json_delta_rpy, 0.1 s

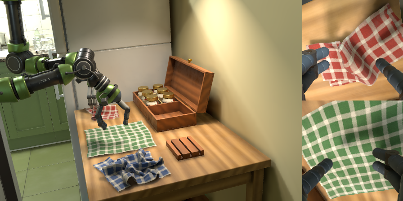R 434 -178 78, 8 -1 -100, -99 14 -8, 63, tips 0 -41 145, 12 39 147, -12 39 147. L 365 150 61, 0 0 -100, 31 95 0, 73, tips 0 46 146, 12 -44 147, -12 -44 146. Base. Camera 423 -1239 522, 14 93 -33, 98 -17 -7

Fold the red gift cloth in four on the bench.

{"left": {"position": {"x": 4.4, "y": 0.7, "z": 0.3}, "rotation": {"roll": -0.1, "pitch": 0.1, "yaw": 2.9}, "grip": 0.63}}
